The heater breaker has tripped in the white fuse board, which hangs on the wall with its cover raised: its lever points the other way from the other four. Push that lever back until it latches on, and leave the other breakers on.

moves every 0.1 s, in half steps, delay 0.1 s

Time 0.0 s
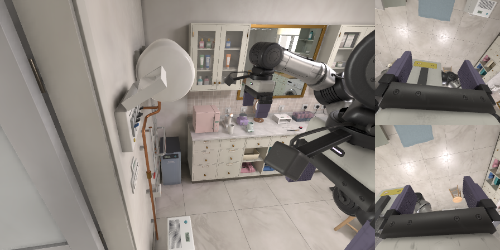C529 R559563390500600500488500599094e634547403 L546553286500600500488500599094e598547238

hold
B500497500
B500488500
B500476500
B500464500
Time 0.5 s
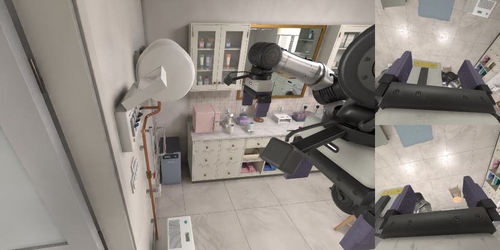C529 R559563395500600500488500599094e634547408 L546553291500600500488500599094e597547243

B500453500
B500445500
B500439500
B500436499
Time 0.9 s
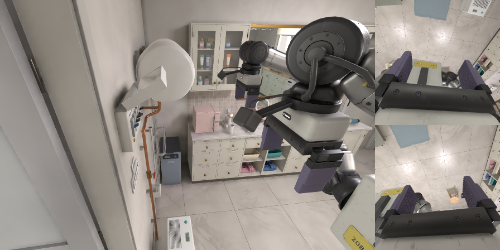C529 R556563414500600500488500599094e632547423 L543553310500600500488500599094e596547258

B500435499
B500436500
B501439500
B501445500
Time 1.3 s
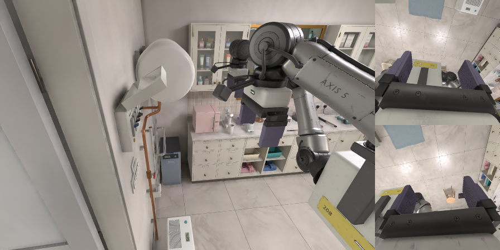C529 R553563445500600500488500599094e628547458 L539553342500600500488500599094e591547293

B500453500
B500462500
B500473500
B500485500
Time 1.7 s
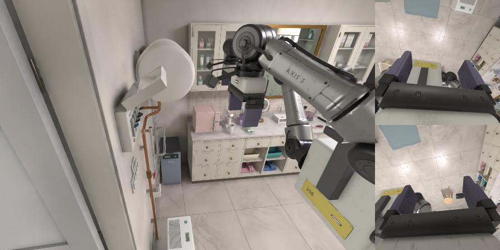C529 R551563461500600500488500599094e626547472 L537553358500600500488500599094e589547307

hold
hold
hold
hold
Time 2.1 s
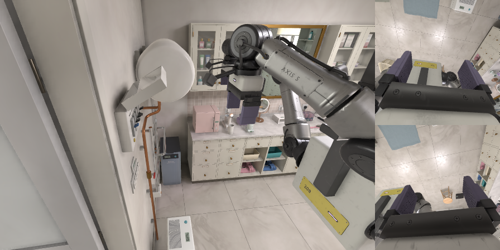C529 R551563463500600500488500599094e626547476 L537553360500600500488500599094e589547311

hold
R484506498500500506460e490510512
R465514495500502514460e478520521
R439526491501502524460e468528527
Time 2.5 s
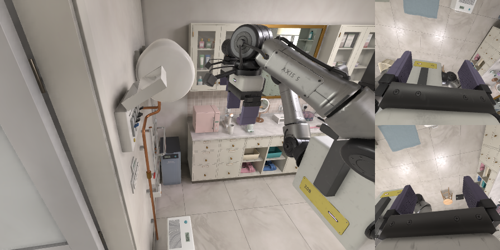C529 R547565463495600500489499599094e624549478 L537553360500600500488500599094e589547311

R420532488501502530500e462530527
R410536486499504534460
R410536486499504537460
R408536488500504538460
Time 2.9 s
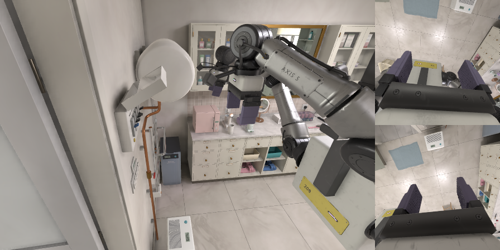C529 R531571461475597501492497600067e618553482 L537553360500600500488500599094e589547311

R408534488500502535460
R410534489500502535460
R410534489499504537460
R410534489500504538464
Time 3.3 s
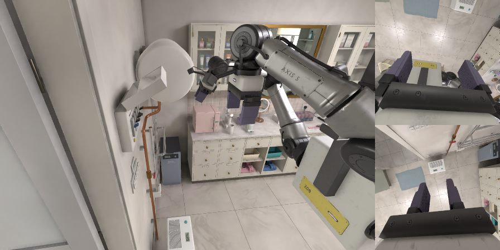C529 R512579459451587503495494600031e611556483 L537553360500600500488500599094e589547311

R411532491500504538500
R410532492500502535500
R410534492500502535500
R410532495499504537500e452516490
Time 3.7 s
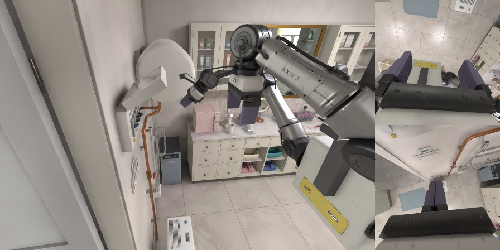C529 R492586457430571505499493600000e603558482 L537553360500600500488500599094e589547311

R412532495499504537500e449522490
R415532498500504535500e445532494
R419530499502502534500e446532493
R441520501502502526500
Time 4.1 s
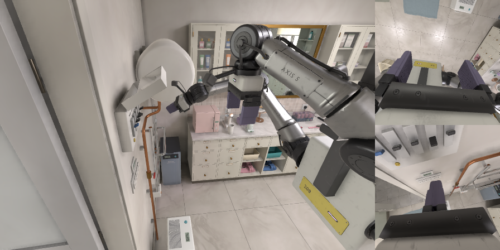C529 R474593457414551507504493600000e592563480 L537553360500600500488500599094e589547311

R463512502501502516500
R483504502500502508500
hold
hold
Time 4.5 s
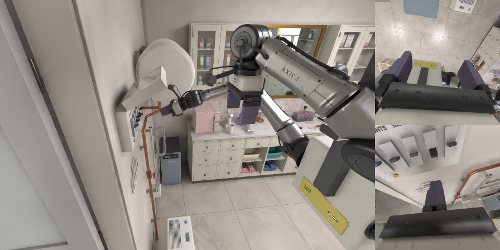C529 R467595457410542508506493600000e586566478 L537553360500600500488500599094e589547311

R482510501500498500500
R463522502
R446532501e451532486
R435536501e442542483
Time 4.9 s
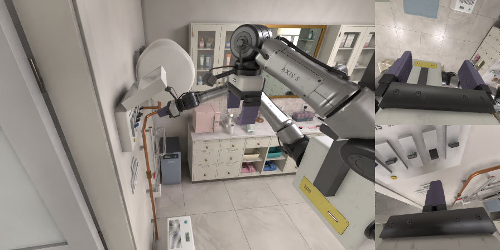C529 R461598457409542508505493600000e582567477 L537553360500600500488500599094e589547311

R429536504500498500500e440538471
R431530502e444530462
R442522503
R453514500
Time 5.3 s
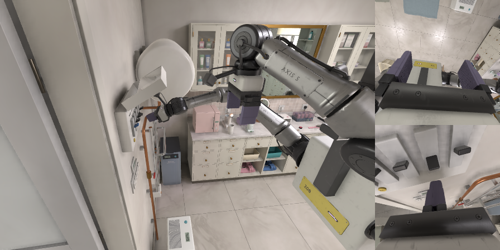C529 R445606458410542507504493600000e567577470 L537553360500600500488500599094e589547311

R467506501
R479498501
R490488501
R497478500
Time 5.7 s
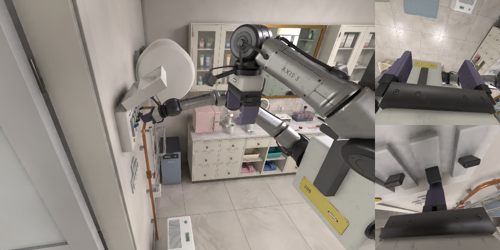C529 R440606458409542507504493600000e563579467 L537553360500600500488500599094e589547311

R503474500
R503464500
R501452499
R497446500
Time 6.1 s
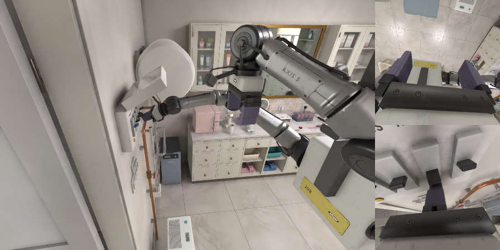C529 R442603459410544507504492600000e564579466 L538553360500600500488500599094e589547311

R493450498
R492460500
R493464498
hold
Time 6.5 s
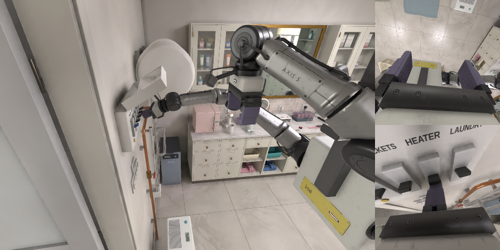C529 R441600458411545507504492600000e563578466 L538554360500600500488500599094e589547311

hold
R496486498
R501506499500498508540
R520514498500498506540
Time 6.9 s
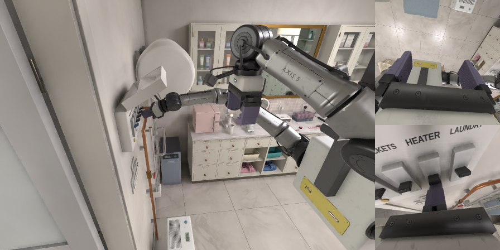C529 R441600458410542507504492600000e564578467 L537553360500600500488500599094e589547311

R547516497499500501540e537482534
R571504499500502500540e557484554
R585488499500500500540
R592478495500500500540
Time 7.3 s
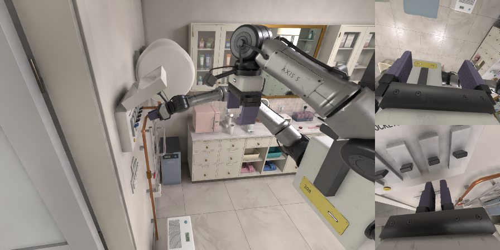C529 R455600458409541507504492600023e575574477 L537553360500600500488500599094e589547311

R592476495500500500540
R579478496500500500540
R561484500500500497540
R541488500500500497540
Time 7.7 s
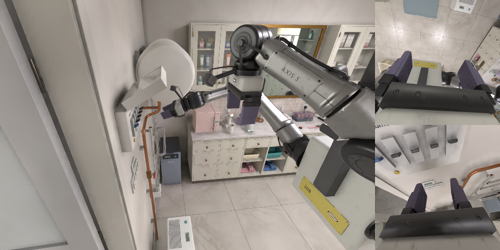C529 R472595456409541507504493600059e589572486 L537553360500600500488500599094e589547311

R524492499500500500535
R511498500500500500500
hold
hold
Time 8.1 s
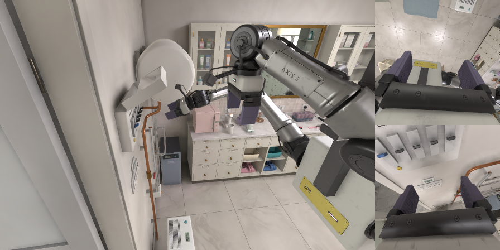C529 R475594456409541506504493600090e592572488 L537553360500600500488500599094e589547311

hold
hold
hold
hold
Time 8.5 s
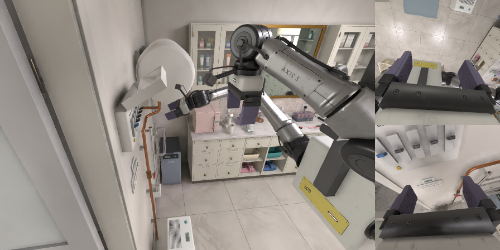C529 R475594456409541507504493600094e592572488 L537553360500600500488500599094e589547311

hold
hold
hold
hold
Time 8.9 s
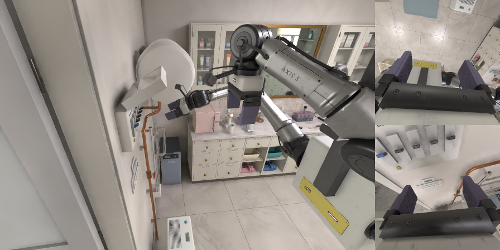C529 R475594456409541507504492600094e592572488 L537553360500600500488500599094e589547311

done
